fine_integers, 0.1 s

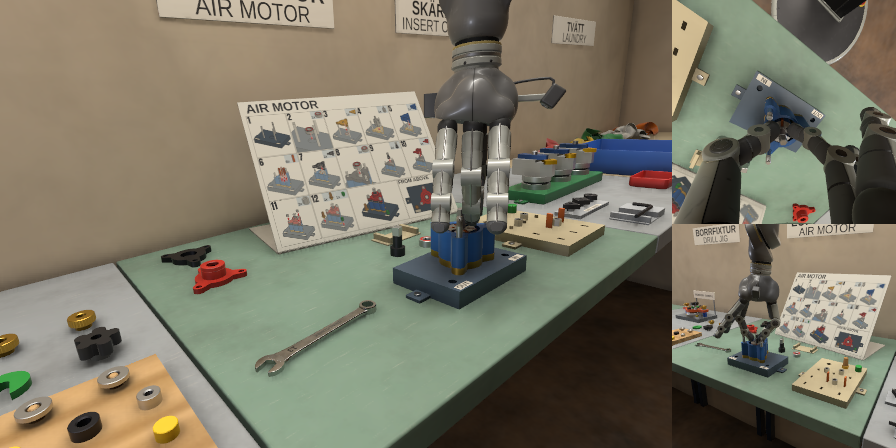R 486 -45 104, -6 9 -99, -50 86 11, 9, tips 0 -17 175, 30 106 171, 0 15 178, -30 100 174. Base. Camera 180 424 250, 76 -58 -28, -62 -78 -7
48625,-4452,10436,8137,-29901,-1648,881,0,-1739,17540,3034,10588,17147,0,1473,17793,-3034,9974,17403,0,0,0

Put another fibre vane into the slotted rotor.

48657,-4517,10730,8136,-29900,-1648,1159,0,-1809,17525,3034,11877,16221,0,1539,17785,-3034,11646,16331,-1,0,-1
